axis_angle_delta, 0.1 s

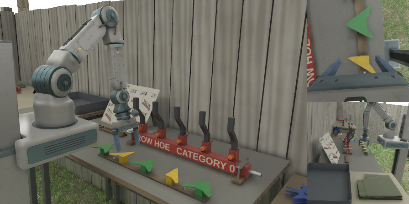R 354 -100 89, -1 -26 -97, -100 0 1, 108. Base. Camera -465 -929 552, 75 63 -22, 65 -76 2

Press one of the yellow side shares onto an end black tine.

position: 0.0 0.0 -0.2; rotation: 0.88 -0.47 0.06 0.2
base: 0.0 0.0 0.0
